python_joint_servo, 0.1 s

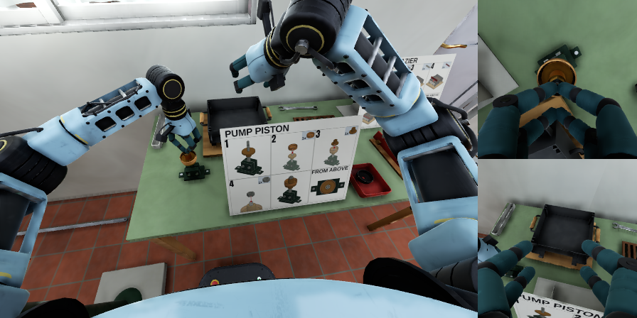R joints 81 34 -52 117 -123 99 -38, 521 -82 1170, 69 19 -70, 26 -97 0, 57, tips 19 -37 131, 19 37 131, -19 37 131, -19 -37 131. L joints 80 31 -77 86 81 -97 -65, 519 124 949, -1 0 -100, 48 88 0, 0, tips 19 7 128, 19 -8 128, -19 -5 130, -19 4 130. Torso joints 686. Base. Camera 125 -8 1379, 60 -6 -80, -10 -99 0
right.servo_j([1.410, 0.594, -0.900, 2.046, -2.155, 1.723, -0.661])
right.gripper.move(0.057)
right.move_thumb(0.019, -0.037, 0.131)
right.move_index(0.019, 0.037, 0.131)
right.move_middle(-0.019, 0.037, 0.131)
right.move_ring(-0.019, -0.037, 0.131)
left.servo_j([1.399, 0.533, -1.351, 1.496, 1.417, -1.692, -1.134])
left.gripper.move(0.000)
left.move_thumb(0.019, 0.007, 0.128)
left.move_index(0.019, -0.008, 0.128)
left.move_middle(-0.019, -0.005, 0.130)
left.move_ring(-0.019, 0.004, 0.130)
torso.move(0.686)
base.move(0.000, 0.000, 0.000)

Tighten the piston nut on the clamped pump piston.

right.servo_j([1.411, 0.592, -0.900, 2.043, -2.155, 1.722, -0.662])
right.gripper.move(0.058)
left.servo_j([1.393, 0.532, -1.359, 1.502, 1.411, -1.680, -1.247])
left.move_thumb(0.018, -0.016, 0.112)
left.move_index(0.019, 0.028, 0.100)
left.move_middle(-0.019, 0.033, 0.095)
left.move_ring(-0.019, -0.036, 0.093)
